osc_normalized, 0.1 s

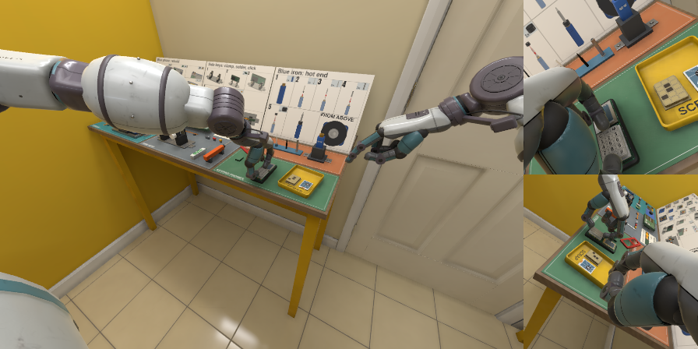R 794 35 104, -1 11 -99, -9 99 11, 0, tips 44 96 117, 40 136 150, 7 50 80. L 682 352 21, -3 -1 -100, -100 -8 3, 21, tips 24 -29 134, 26 -85 136, 9 -56 79. Camera 248 49 399, 67 45 -59, 56 -83 0

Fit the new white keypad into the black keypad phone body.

[0.000, 0.000, 0.000, 0.000, 0.000, 0.000, 1.00, 0.000, 0.000, 0.000, 0.000, 0.000, 0.000, 0.000, 0.000, 0.000, 0.003, 0.003, -0.008, -0.053, -0.020, 0.012, 0.91, 0.000, 0.000, 0.000, 0.000, 0.000, 0.000, 0.000, 0.000, 0.000]
